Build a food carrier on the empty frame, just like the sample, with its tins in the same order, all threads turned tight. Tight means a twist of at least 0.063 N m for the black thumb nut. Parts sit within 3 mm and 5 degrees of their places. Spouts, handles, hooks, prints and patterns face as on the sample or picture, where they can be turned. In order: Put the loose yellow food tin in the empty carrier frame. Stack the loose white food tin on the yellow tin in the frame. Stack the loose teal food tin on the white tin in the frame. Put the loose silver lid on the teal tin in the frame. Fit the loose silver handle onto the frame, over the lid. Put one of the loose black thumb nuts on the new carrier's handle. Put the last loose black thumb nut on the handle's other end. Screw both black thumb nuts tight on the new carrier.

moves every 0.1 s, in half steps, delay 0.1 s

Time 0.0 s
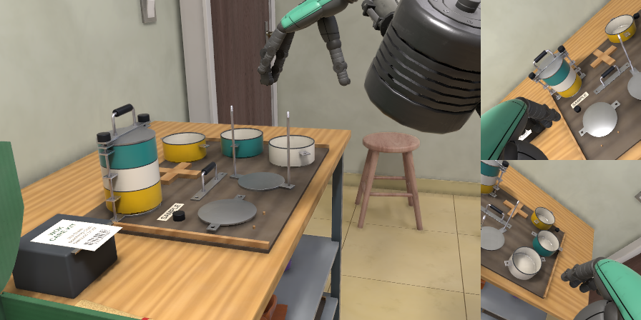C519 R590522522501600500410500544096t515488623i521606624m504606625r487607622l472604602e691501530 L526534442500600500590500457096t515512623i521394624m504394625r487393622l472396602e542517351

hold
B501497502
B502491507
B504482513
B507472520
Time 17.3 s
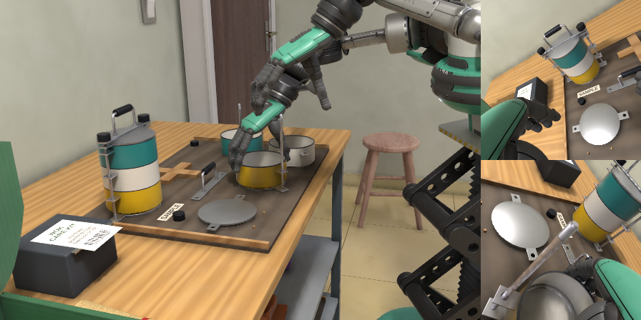C519 R510591505500600499407500463096t515485621i521611622m504608625r488604622l472602604e558541597 L522549459499600499600500500096t515512623i521394624m504394625r487393622l472396602e600526398

R501502502500556500500
R500502500500556500500e490500455
R498502501502556499500t500509502i498492502r501494501
R498502501501556498500
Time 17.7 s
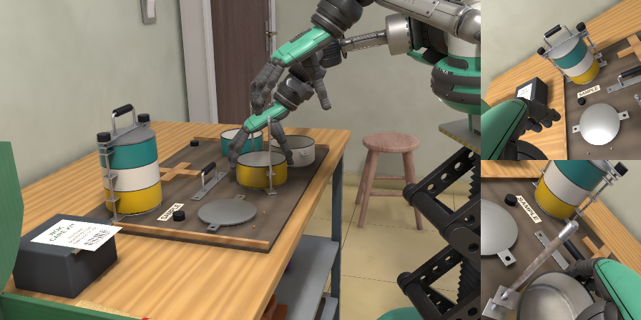C519 R510591505499600498400499503096t515485621i521611622m504608625r488604622l472602604e556543589 L522549460500600499600500500096t515512623i521394624m504394625r487393622l472396602e600526398

R500502500501554498500
R500502500502550499500
R500502500502540499500
R500502500500528500500
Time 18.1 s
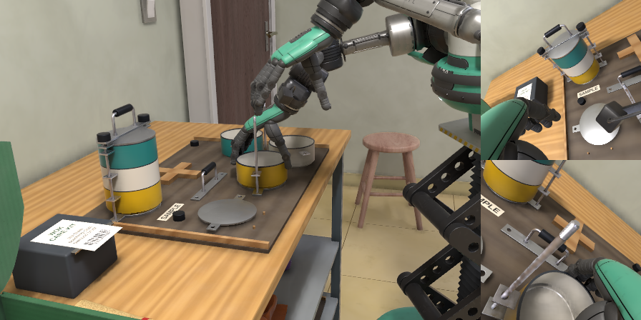C519 R509591505498600499409499541096t516485621i521610621m504608625r488603622l472602604e554544579 L522549459500600499600500500096t515512623i521394624m504394625r487393622l472396602e600525398

hold
hold
hold
Lt500501500i500498500
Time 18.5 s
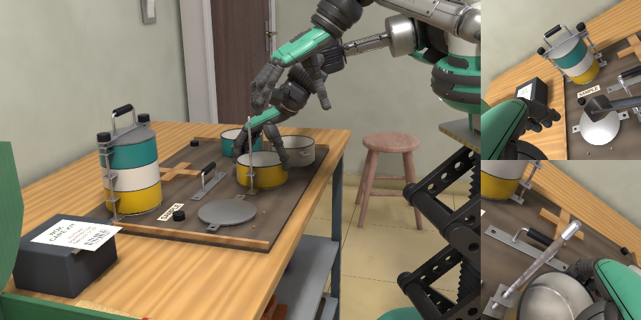C519 R509591505498600499415498552096t516485621i520610621m504608625r488603622l472602604e554545575 L522549459499600499600501500096t515512623i521394624m504394625r487393622l472396602e600525398

Rt497509502i500493503m500491501 Lt500507497i500492496m500495498r500498499
Lt498514492i500486492m500487492r500491495l499495497
Lt500520488i500480487m500484489r500488492l499491494
R500502500499500498500 Lt500517487i500481485m500485488r500480486l498484486
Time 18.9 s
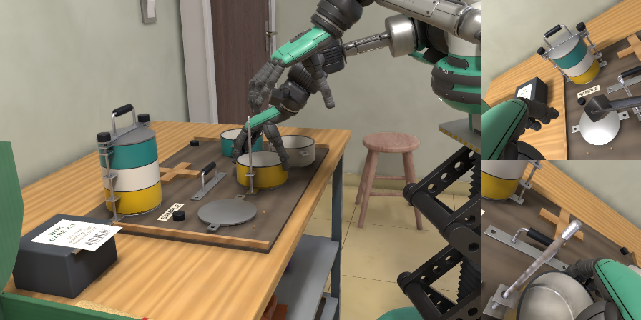C519 R509591505498600499415498552096t516485621i521611622m504608625r488603622l472602604e554545575 L522549459499600499600501500096t514522619i521387621m504386621r487388619l471393601e600525398

Lt500511490i500488490r500485489l498484485
Lt500505494i500494493m500492493
Lr500496496
Ll500497496
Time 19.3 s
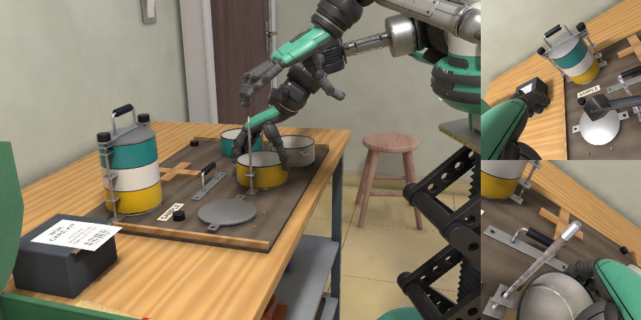C519 R509591505498600499415499553096t516485621i521611622m504608625r488603622l472602604e554545575 L522549459499600499600501500096t515536607i521371608m504372609r487371606l469377586e600525398

Rt498505501i500496501m500496500r500497501 Lt500496505i500505505m500504504r500506505l502505505
Rt501500500i500500501m500500501r500500501 Li500505505r500505504
R500500500t500499499i500501499m500501499r500501500l500501500 Lt500495504i500505504r500505504l501505505
Rt500498499i500501499m500501499r500501500l500502499 Lt500496503i500506504m500505504r500504503
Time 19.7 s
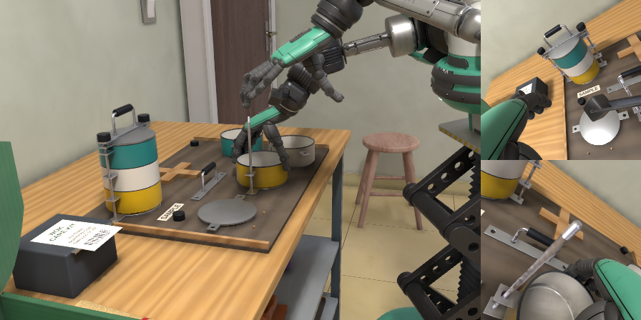C519 R509591505498600499415499553096t516484621i521613621m504609625r487604622l472602604e554545575 L522549459499600499600501500096t515533611i521375611m504374612r487375609l472383592e600525398

R500492500t499498499i500501499m500502499r500502500 Lt500496502
R500476500t500497498i500503498m500503498r500503499l500503498e496482501 Lt500497502m500503503
R500452500500496500500t500494496i500508495m500510493r500512493l500510493 Lt500497501r500501501
R500426500500492500500t500492495i500507495m500511492l499514489e492452508 Lt500497502i500502502m500501501
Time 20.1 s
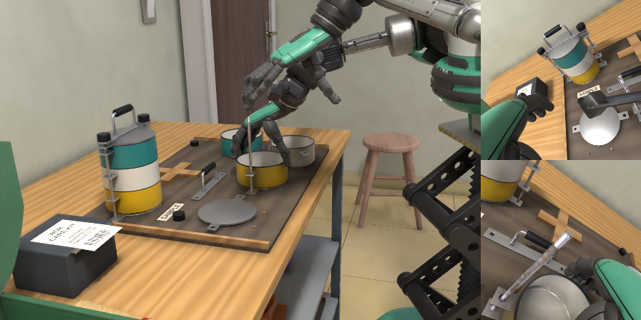C519 R509587505498600499415499552096t516481619i521614619m504612623r487607621l472603603e554543575 L522549459500600499600500500096t515528613i521380615m504378616r487378612l472385594e600525398

R499408504500488500500t499493496m500508494r500509494l499513490e492434515 Lt500501499i500500501
R498398509500484500500r500507496e496436522 Lt501501500
R494400522500480500500t499499499e501450533 L500500508i500499499
R486410541500476500500e507460548 L502502524
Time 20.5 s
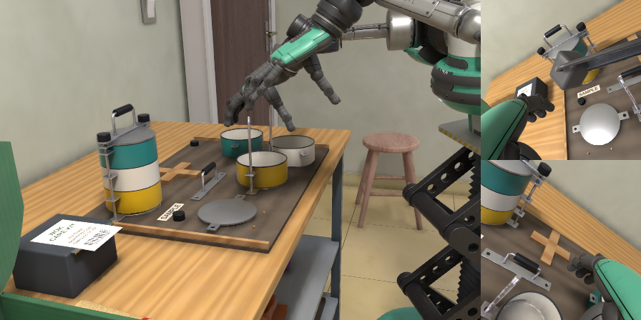C519 R509568507498600499410499544096t515473615i521620615m504621616r487620614l471617592e553532578 L522549459500600499600500500096t515528614i521380616m504379616r488378612l472385594e600526398

R477428562500476500500 L505508548500502500500
R470448581500478500500 L508512575
R467474592502478499500 L509516595502502499500
R464492597500480500500 L510516605
